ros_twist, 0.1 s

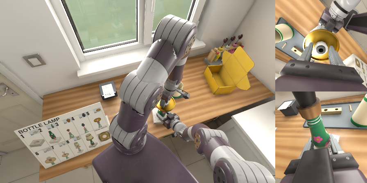R 362 246 71, 15 87 -47, 98 -17 -1, 55. L 362 251 223, 0 0 -100, -99 -16 0, 53. Base. Head 50 56. Camera -12 56 905, 36 43 -83, 76 -64 0

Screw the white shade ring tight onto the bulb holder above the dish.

right_twist: {linear: {x: 0.000, y: 0.000, z: 0.000}, angular: {x: 0.00, y: 0.00, z: 0.00}}
right_gripper: {position: 0.043}
left_twist: {linear: {x: 0.000, y: 0.000, z: 0.000}, angular: {x: -0.01, y: 0.01, z: 2.07}}
left_gripper: {position: 0.053}
cmd_vel: {linear: {x: 0.000, y: 0.000}, angular: {z: 0.00}}
head: {pan: 0.00, tilt: 0.00}
